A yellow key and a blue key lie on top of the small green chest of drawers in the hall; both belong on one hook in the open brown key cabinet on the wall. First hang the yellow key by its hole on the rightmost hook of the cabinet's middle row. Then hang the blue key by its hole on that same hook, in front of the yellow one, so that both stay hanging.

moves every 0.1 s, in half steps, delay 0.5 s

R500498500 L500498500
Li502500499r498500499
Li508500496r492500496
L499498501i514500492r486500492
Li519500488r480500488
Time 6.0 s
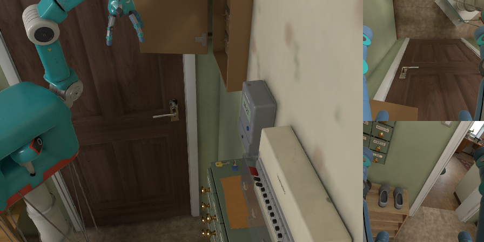C540 R344723350597517485480534408126t500427623i572500623m500572623r428500623e231737390 L444623509499600500437500422126t500573623i573500623m500427623r427500623e384606497

Li516500489r484500489
Li511500492r489500492
Li506500495
Li502500498r497500497
Lt500499500i502500499m500501500
L504504496500494500500t500491500m500509500
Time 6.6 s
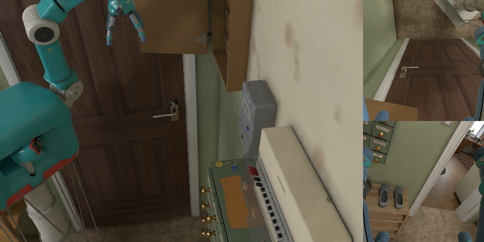C540 R344723350597517485480534408126t500427623i572500623m500572623r428500623e231737390 L444624509499600500437500422126t500573623i584500617m500427623r415500617e383606497

L512514489499486499500t500488500m500512500
L523532478496470498500t500489500m500511500
L534550466494454500500t500492500m500511500
L543562458493442501500t500494500m500511500
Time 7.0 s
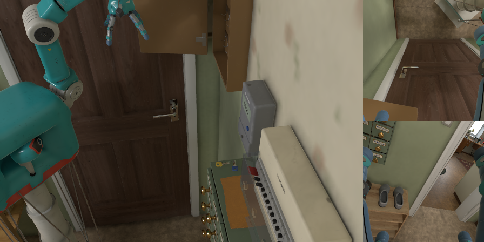C540 R344723350597517485480534408126t500427623i572500623m500572623r428500623e231737390 L444623509499600500437500422126t500573623i595500609m500427623r406500611e383606497

R500498500 L548568455492436500500t500495500m500511500
L550570454492432500500t500495500m500511500
L548570455490430501500t500494500m500511500
L548570458486428497500t500493500m500511500e523532460
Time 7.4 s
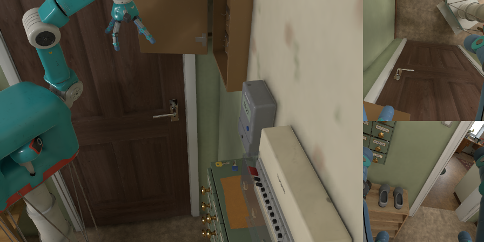C540 R344723350597517485480534408126t500427623i572500623m500572623r428500623e231737390 L448629506500600498452498412107t500560623i597500608m500439623r407500611e385608493

L548568458482428492500t500492500m500512500e502514482
L547568459476426489500t500492500m500512500e487498498
L547568459471424486500t500492500m500512500e480490508
L547568459465422489500t500491500m500513500e487496501
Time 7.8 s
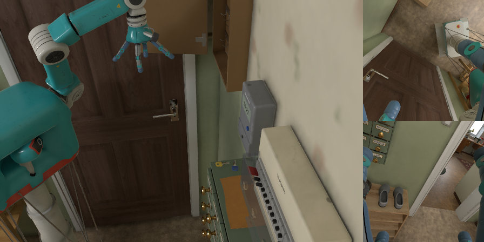C540 R344723350597517485480534408126t500427623i572500623m500572623r428500623e231737390 L457643497501600494493494400091t500555624i596500608m500450623r407500611e392615481

L548566461461422493500t500488500m500513500e502504493
L550566462459424500500t500487500m500506500e513510488
L548564464456424505500t500487499m500507499e522514491
L548562466456426511500t500487499e533518491
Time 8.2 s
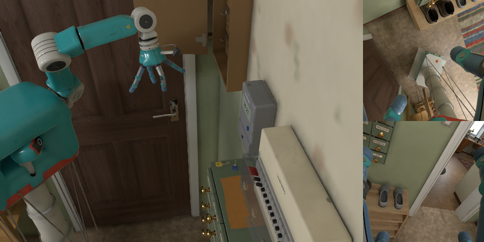C540 R344723350597517485480534408126t500427623i572500623m500572623r428500623e231737390 L470661485514597482552477418066t500544624i596500608m500465624r407500611e394619475

L546558471455428520500t500495498m500510497r497500498e540524487
L545554472455430525500t500486493i497500502m500524487r499500499e546528488
L543552473456430530500t500498500i499500500m500503499r497500498e547530489
L542548478459432535500t500489496i499500501m500512493r500500499e548530493
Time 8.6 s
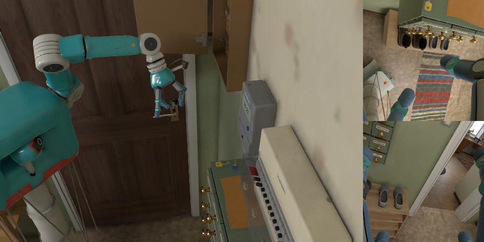C540 R344723350597517485480534408126t500427623i572500623m500572623r428500623e231737390 L481676476532589468586459470040t500531624i596500608m500477624r407500611e394619474

L540544479460432540500t500504504i502500498m500487506r498500498e550538489
L537540482463432542500t500499500i501500500m500499501r500500499e549542488
L536538483466432543500t500505504i500500499m500488506e546548485
L536534486469434546500t500502502i501500499r498500498e546556485
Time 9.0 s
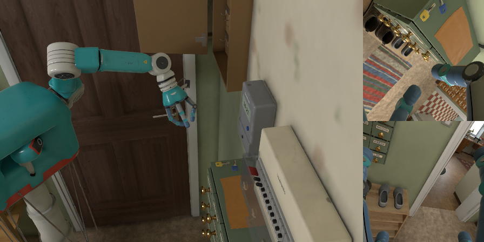C540 R344723350597517485480534408126t500427623i572500623m500572623r428500623e231737390 L492689469538583459591474533012t500518620i595500610m500492618r406500610e403624472

L533530488470434550500r498500498e549564485
L537530493478440550500r498500498e554574488
L540532493488450549500e562578499
L538530494497466541500r498500498e560562518
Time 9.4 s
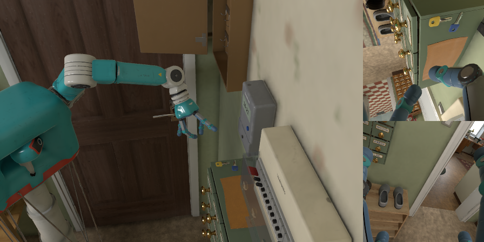C540 R344723350597517485480534408126t500427623i572500623m500572623r428500623e231737390 L500699464535582455563515577016t500517621i595500610m500488620r407500611e414633470

L531522498503482530500r498500498
L517510501504492519500
L504502502
Lr496500497
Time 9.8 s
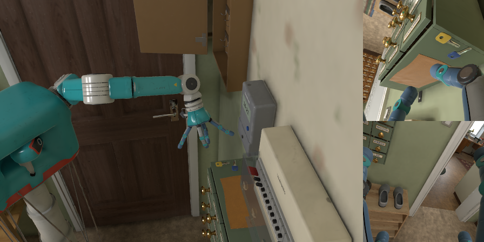C540 R344723350597517485480534408126t500427623i572500623m500572623r428500623e231737390 L508707462525586455510544589024t500519624i597500608m500481623r408500612e425647466

hold
hold
Lr497500497
L499496501r497500497
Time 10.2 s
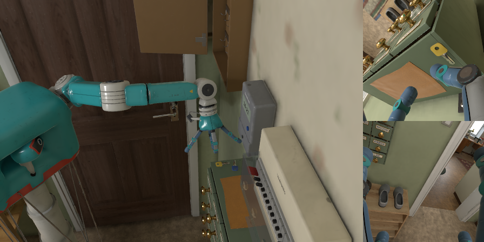C540 R344723350597517485480534408126t500427623i572500623m500572623r428500623e231737390 L514712461513591459490542590025t500519624i596500608m500481623r410500614e435657471

L499494501r497500497
L499494501r498500498
hold
hold
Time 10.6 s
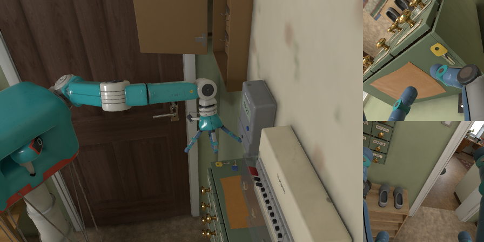C540 R344723350597517485480534408126t500427623i572500623m500572623r428500623e231737390 L514712461513590459490542590025t500519624i596500608m500481623r407500611e436657471

L501504499r498500498
L506512495r496500496
L512524489
L515532486e513534499
L515534484e513542496
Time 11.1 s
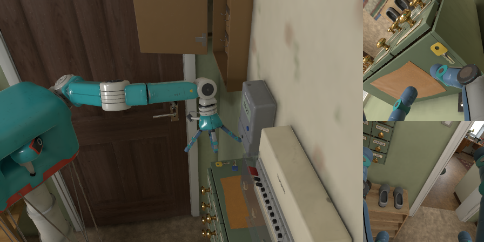C540 R344723350597517485480534408126t500427623i572500623m500572623r428500623e231737390 L514711461513590459490542590025t500519624i596500608m500481623r408500612e436657471

L515534484
L512530486
L509526492
L504520496
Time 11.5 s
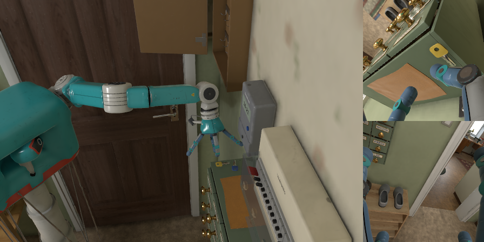C540 R344723350597517485480534408126t500427623i572500623m500572623r428500623e231737390 L516716459513590459490542590025t500519624i596500608m500481623r408500612e437659471

L500516500
L497510500
L499506501t500501500
hold
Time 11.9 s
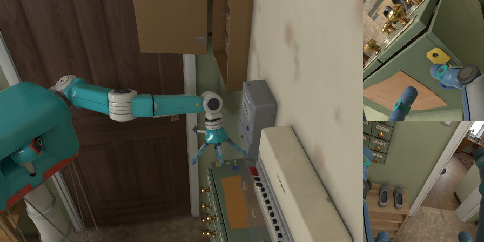C540 R344723350597517485480534408126t500427623i572500623m500572623r428500623e231737390 L519723456513590459490542590025t500519624i596500608m500481623r408500612e440667472

Lt500504501
L500502500
Lt500505502
Lt500506502
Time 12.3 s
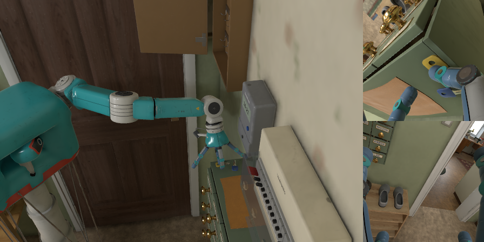C540 R344723350597517485480534408126t500427623i572500623m500572623r428500623e231737390 L519726456513590459490542590022t500517622i596500608m500481623r408500612e441669472

hold
Lt500506503
Lt500507503
L497502497
L496502490t500507503
L495500483t500507503
L492498477t500507503
L494492481
L496484490504500502500
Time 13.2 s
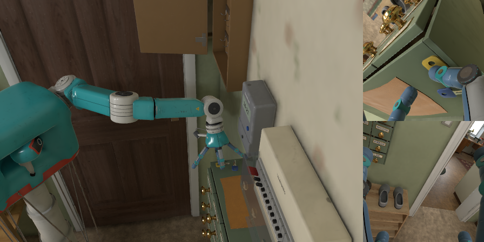C540 R344723350597517485480534408126t500427623i572500623m500572623r428500623e231737390 L519726456513590459490542590023t500517622i596500608m500481623r408500612e441669472

L499478499515498502500
L497478503528496501500t500498499
L494486505538496503500t500495498
L494494508542496504500
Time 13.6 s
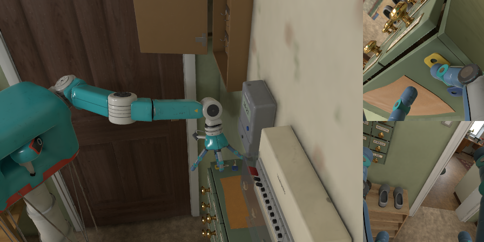C540 R344723350597517485480534408126t500427623i572500623m500572623r428500623e231737390 L518726452513590459490542590026t500520624i596500608m500481623r408500612e440669470

L495500513539496504500
L497502514530498503500
L498502510517498501500
hold
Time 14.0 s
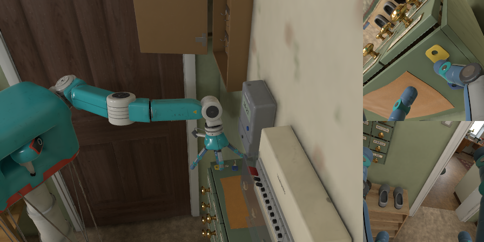C540 R344723350597517485480534408126t500427623i572500623m500572623r428500623e231737390 L518723452513595470488531594030t500524625i596500608m500481623r408500612e439669469

L497498500501500501500
L499498501
hold
L499498501
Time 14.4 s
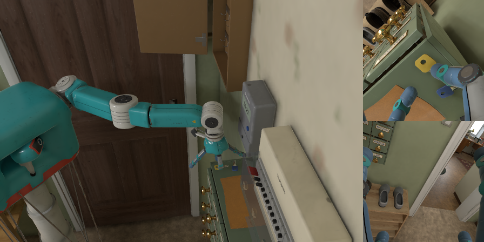C540 R344723350597517485480534408126t500427623i572500623m500572623r428500623e231737390 L517723455511599500486502599025t500520623i596500608m500481623r408500612e441673471

hold
hold
hold
L500502503499502501500
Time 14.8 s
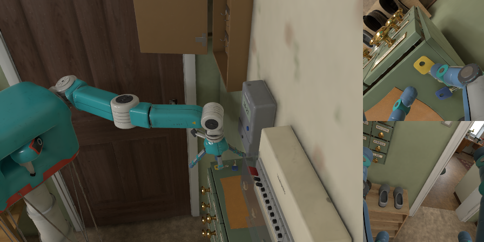C540 R344723350597517485480534408126t500427623i572500623m500572623r428500623e231737390 L517723455510599502485500599025t500520623i596500608m500481623r408500612e441674472

L501508504500504503500
L501514507501502504500
L501516507498502504500
L501514504
L500512503
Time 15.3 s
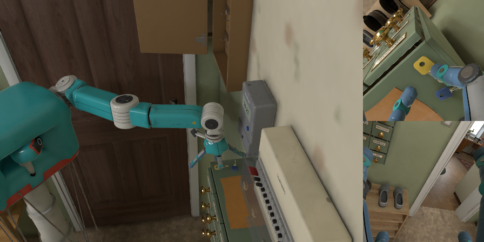C540 R344723350597517485480534408126t500427623i572500623m500572623r428500623e231737390 L517723455510599502485500599025t500520623i596500608m500481623r408500612e441674471

L499508501
L497504500
hold
L500502500501500501500
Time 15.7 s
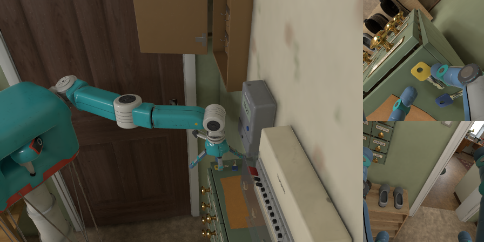C540 R344723350597517485480534408126t500427623i572500623m500572623r428500623e231737390 L517726456508600501487500599025t500520623i596500608m500481623r408500612e443676474

hold
Lt500499500
Lt500496500m500504500
Lt500495500m500505500
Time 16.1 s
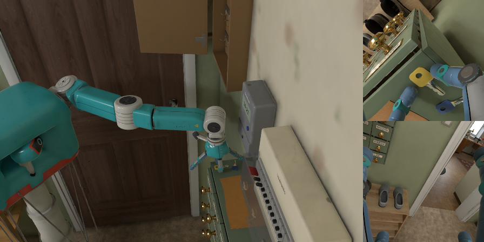C540 R344723350597517485480534408126t500427623i572500623m500572623r428500623e231737390 L518728456507600500488500599025t500520623i596500608m500481623r408500612e443677473

Lt500495500
L499502501t500495500m500505500
Lt500495500m500505500
Lt500495500m500505500
